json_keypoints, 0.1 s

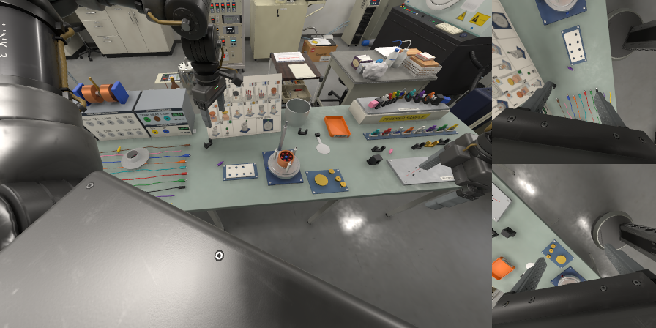R 485 -311 1179, 0 0 -100, -100 0 0, 110. L 486 309 1180, -1 0 -100, -100 -1 1, 80. Base. Camera 123 28 1546, 51 24 -83, 41 -91 0
{"right": {"points": [485.6, -311.6, 1298.5, 550.3, -311.4, 1178.3, 420.3, -311.6, 1178.7]}, "left": {"points": [486.4, 308.3, 1300.2, 436.0, 308.2, 1180.5, 535.5, 309.0, 1180.0]}, "base": [0.0, 0.0, 0.000]}

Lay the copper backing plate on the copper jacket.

{"right": {"points": [479.8, -309.5, 1301.3, 545.2, -309.4, 1181.5, 415.2, -309.7, 1181.1]}, "left": {"points": [479.2, 310.9, 1303.1, 429.5, 310.7, 1183.0, 529.1, 311.4, 1183.1]}, "base": [-38.9, -0.8, 0.046]}
